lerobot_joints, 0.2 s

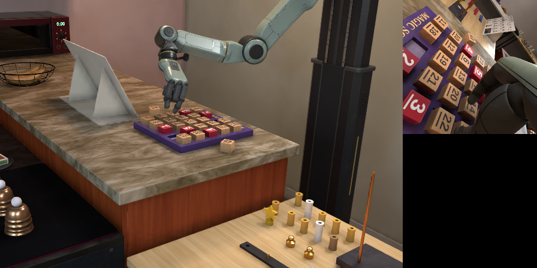R joints 24 35 70 40 -100 -101, 683 -123 78, 23 -3 -97, 15 99 1, 27, tips 20 24 149, 19 88 150, 8 52 89, -13 48 79. Torso joints 805. Base. Camera 1674 1283 585, -59 -73 -33, -79 62 4
{"j1.pos": 23.7, "j2.pos": 34.7, "j3.pos": 70.1, "j4.pos": 40.3, "j5.pos": -100.3, "j6.pos": -100.7, "grip.pos": 23, "thumb_x.pos": 19.6, "thumb_y.pos": 24.4, "thumb_z.pos": 148.8, "index_x.pos": 19.5, "index_y.pos": 87.7, "index_z.pos": 149.7, "middle_x.pos": 8.2, "middle_y.pos": 52.4, "middle_z.pos": 89.4, "ring_x.pos": -13.2, "ring_y.pos": 48.3, "ring_z.pos": 79.3, "t1.pos": 805.1, "forward.pos": 0.0, "left.pos": 0.0, "turn_left.pos": 0.0}

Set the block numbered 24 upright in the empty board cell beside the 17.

{"j1.pos": 28.6, "j2.pos": 38.7, "j3.pos": 63.2, "j4.pos": 38.9, "j5.pos": -102.1, "j6.pos": -102.2, "grip.pos": 23, "thumb_x.pos": 19.5, "thumb_y.pos": 23.6, "thumb_z.pos": 148.8, "index_x.pos": 19.4, "index_y.pos": 87.4, "index_z.pos": 149.7, "middle_x.pos": 8.2, "middle_y.pos": 52.6, "middle_z.pos": 89.7, "ring_x.pos": -13.2, "ring_y.pos": 48.4, "ring_z.pos": 78.6, "t1.pos": 805.1, "forward.pos": 0.1, "left.pos": 0.0, "turn_left.pos": 0.0}
